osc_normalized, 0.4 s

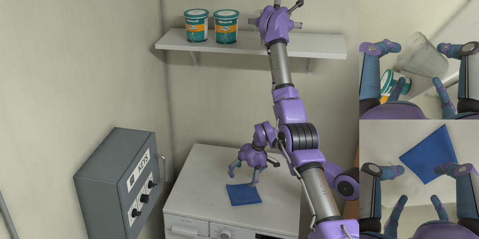R 818 -22 940, 26 17 -95, 18 96 22, 100, tips 0 -60 179, 60 0 179, 0 60 179, -60 0 179. L 844 -161 1625, 73 -63 -27, -67 -74 -7, 118, tips 0 69 179, 69 0 179, 0 -68 179, -69 0 179. Camera -308 838 2087, 77 -37 -51, -46 -88 -6

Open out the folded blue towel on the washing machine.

[0.000, 0.000, 0.000, 0.000, 0.000, 0.000, -0.02, 0.000, 0.000, 0.000, 0.000, 0.000, 0.000, 0.000, 0.000, 0.000, 0.000, 0.000, 0.000, -0.109, 0.090, 0.033, 0.000, 0.000, 0.000, -0.21, 0.000, 0.000, 0.000, 0.000, 0.000, 0.000, 0.000, 0.000, 0.000, 0.000, 0.000, 0.000]
